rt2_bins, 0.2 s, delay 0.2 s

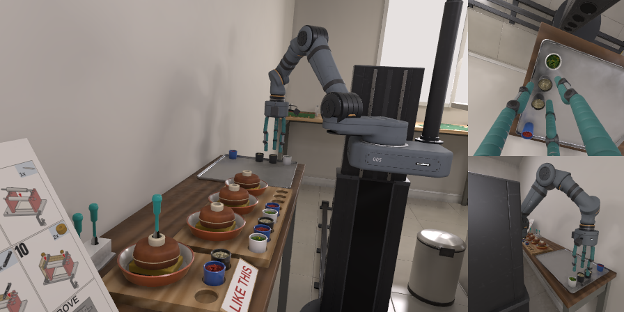R -166 -396 70, 1 1 -100, 46 89 1, 54. Base. Camera 1304 -192 359, -94 -24 -22, -26 96 5

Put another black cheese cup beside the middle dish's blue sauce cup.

0 127 129 119 128 129 128 157 128 128 128
